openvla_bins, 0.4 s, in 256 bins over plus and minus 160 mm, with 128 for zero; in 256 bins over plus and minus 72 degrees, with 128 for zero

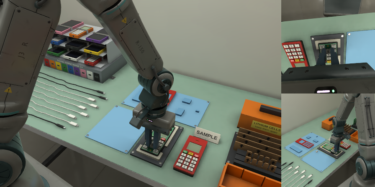R 35 148 757, -1 82 57, -88 -27 38, 12. Base. Camera 588, 0 -82 -57

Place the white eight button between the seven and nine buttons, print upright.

128 128 128 128 128 128 40 128 128 128
